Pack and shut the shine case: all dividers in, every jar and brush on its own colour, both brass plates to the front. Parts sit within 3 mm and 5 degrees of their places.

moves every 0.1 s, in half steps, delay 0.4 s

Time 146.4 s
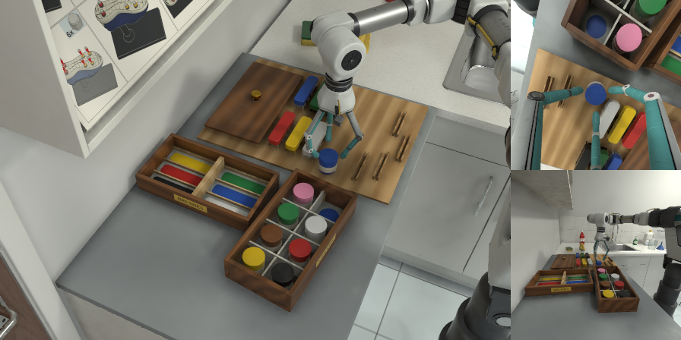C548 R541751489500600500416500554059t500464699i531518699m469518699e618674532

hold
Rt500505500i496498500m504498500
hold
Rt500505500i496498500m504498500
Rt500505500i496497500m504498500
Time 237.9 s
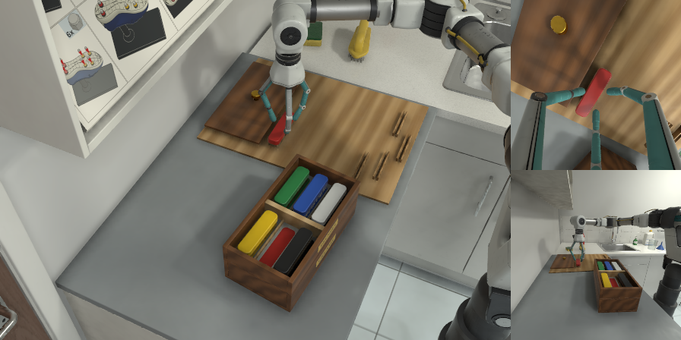C548 R515757520500600500590500456050t500468700i527516699m473516699e603681529

Rt500506500i496497500m504498500
hold
Rt500501500i496498500m504497500
Ri501500500m504497500
Ri501500500m504497500
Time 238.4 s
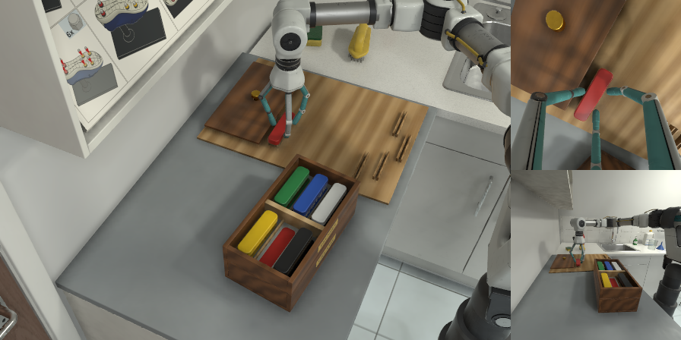C548 R515760520500600500590500456049t500469700i526516699m474516699e604682529

Rm504497500
Rm504496500
Rm504496500
Rt500503499i499499499m501498499
Rt500507498i493496498m506495497
Rt500508498i492495498m507495497
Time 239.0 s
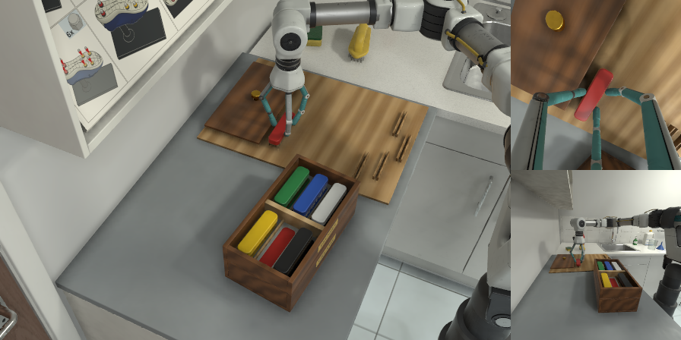C548 R515760520500600500590500457042t500471700i524514700m480513700e604682529

Ri494495499
Ri498496500m504494499
Ri500497500m502493499
Ri500496500
hold
hold
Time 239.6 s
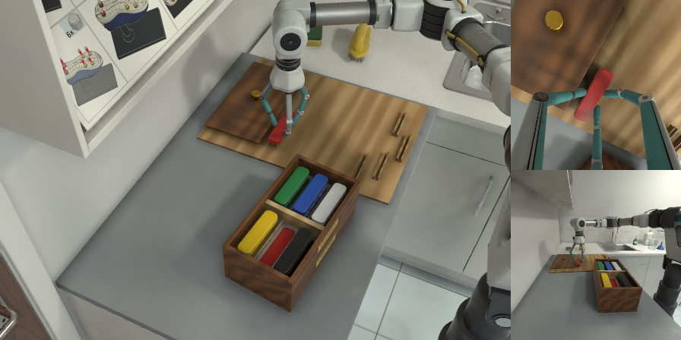C548 R515760520500600500590500456035t500472699i519513698m484513699e604682529

R501484497
R501470497i500496499m501493499
R501452497
R506442498
R526428499
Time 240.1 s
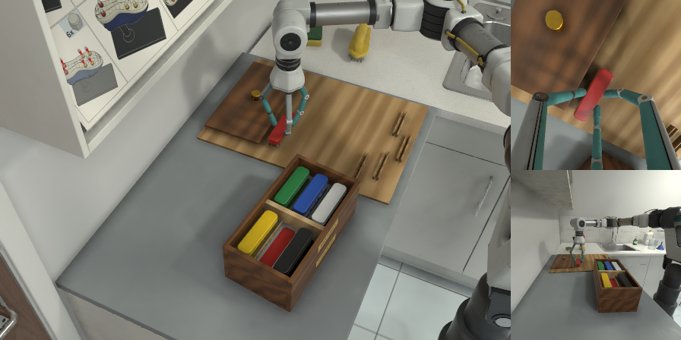C548 R515760520500600500590500456035t500472700i520513699m484512699e604682529

R553418495
R587414479500502500500i501495500m501493499
R605416452499504498500
R581422410499506498500
R539428373499506498500
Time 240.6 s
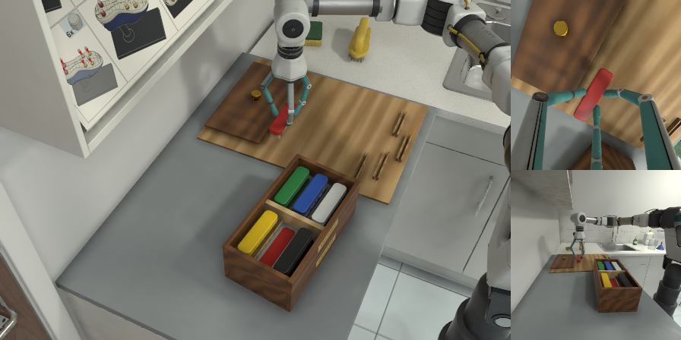C548 R517750520500600500590500456036t500471700i519513699m483512699e605680530

R496438347e444488493
R471452335499504498500
R461466330499504498500
R458482327499506498500
R457490325
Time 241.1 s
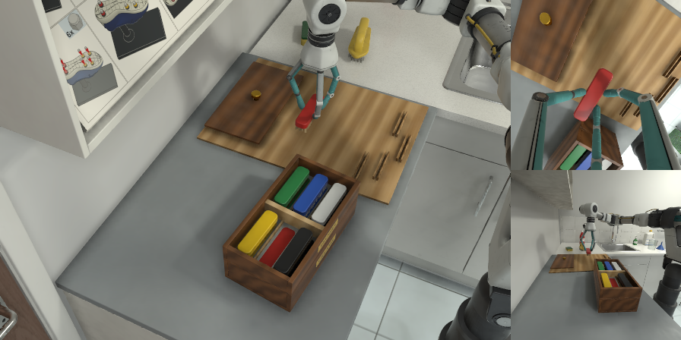C548 R531733505499600500589501454036t500471700i520512699m483512699e616675532

R457496325500504500500
R458496327500504500500e367500434
R457498328500506500500e370498425
R457498328e377478417
R457498328498506501500e384470410
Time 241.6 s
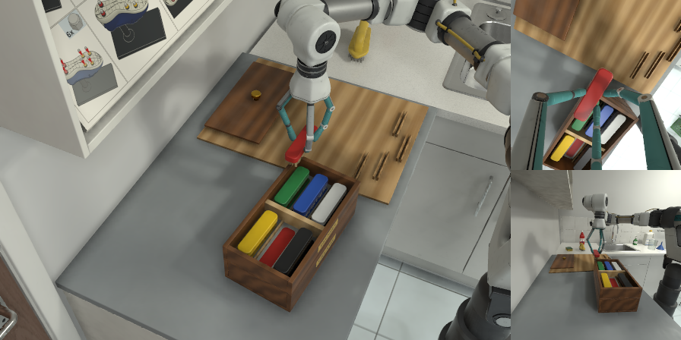C548 R523729471500600500587500451036t500471700i520512699m483512699e592675526

R461500338
R465502354498504501500
R474500384
R481500416
R490498451498502501500
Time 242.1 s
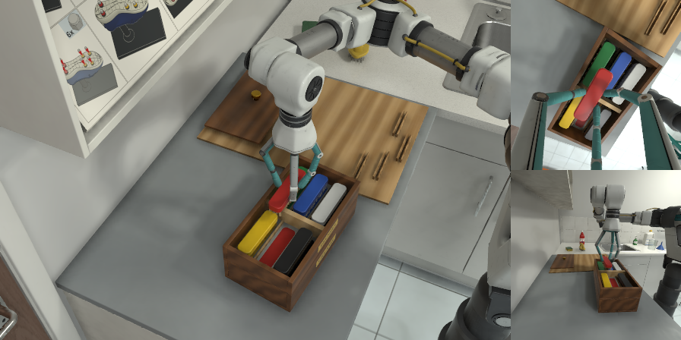C548 R513728436501600501585500448036t500471700i520512699m483512699e564672509

hold
hold
hold
hold
R501518497
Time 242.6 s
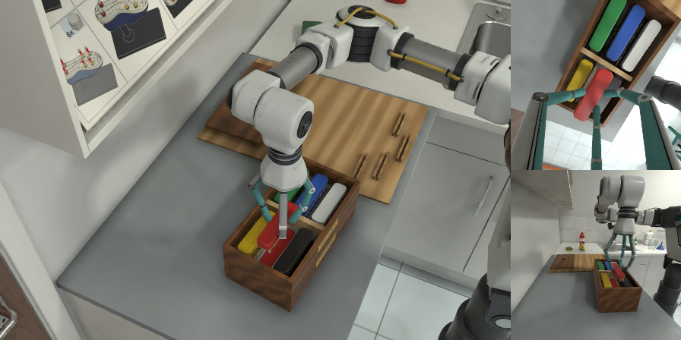C548 R508729416501600500584499446036t500471700i520512699m483512699e549671494

R499540496501500502500
R501560494
R501566494
R502558496
R502540496t500506499i501497499m501495499
